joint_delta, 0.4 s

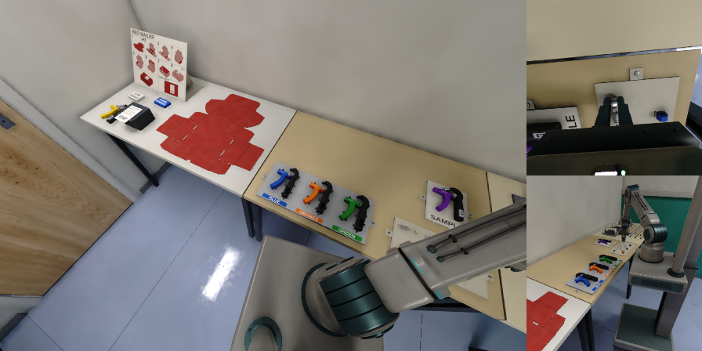R joints 52 52 -13 89 15 40 29, 338 -503 852, 0 -1 -100, -98 18 0, 12. Torso joints 565. Base. Camera -9 170 1563, 53 16 -84, 29 -96 0

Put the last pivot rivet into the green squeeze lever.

R446410486599495493532488 B500500500
